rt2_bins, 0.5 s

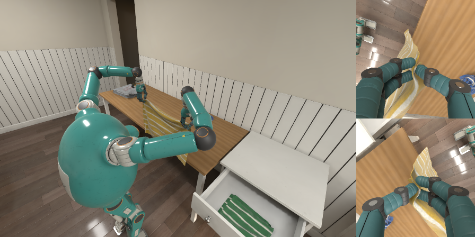R 429 -231 1143, 16 -1 -99, -87 47 -15, 0, tips 0 -6 142, 12 8 145, -12 7 145. L 434 259 1145, 16 -1 -99, 93 34 15, 0, tips 0 8 143, 12 -8 144, -12 -9 145. Base. Camera -180 -701 1666, 63 58 -52, 70 -71 5

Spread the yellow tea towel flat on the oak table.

0 134 120 76 128 138 128 255 128 128 128 128 128 128 128 128 128 134 120 76 128 138 127 255 128 128 128 128 128 128 128 128 128 128 128 128
